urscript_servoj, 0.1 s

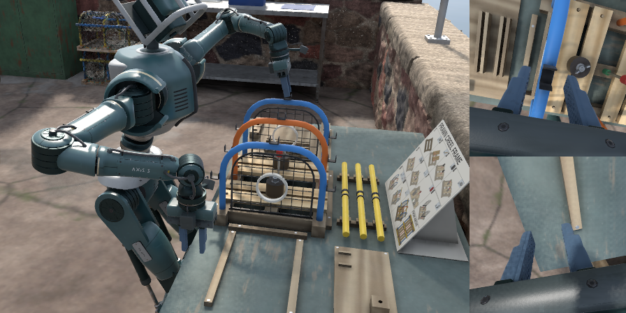R joints 92 108 -103 125 82 -80 -71, 264 -463 121, 2 0 -100, 100 -4 2, 34. L joints 134 61 -119 118 101 -80 51, 432 267 298, 26 -1 -97, -3 -100 0, 42. Torso joints 400. Base. Camera 512 -1406 826, -14 89 -43, 99 17 2
servoj([1.5972, 1.8885, -1.8009, 2.1742, 1.4397, -1.3922, -1.2330]) # right
rq_move(177) # right
servoj([2.3325, 1.0644, -2.0852, 2.0572, 1.7546, -1.3959, 0.8881]) # left
rq_move(158) # left
set_torso([0.400])
set_base([0.000, 0.000, 0.0000])

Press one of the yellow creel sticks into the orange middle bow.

servoj([1.5967, 1.8879, -1.8028, 2.1734, 1.4388, -1.3901, -1.2329]) # right
servoj([2.3652, 1.0491, -2.0461, 2.0186, 1.8074, -1.4532, 0.8655]) # left
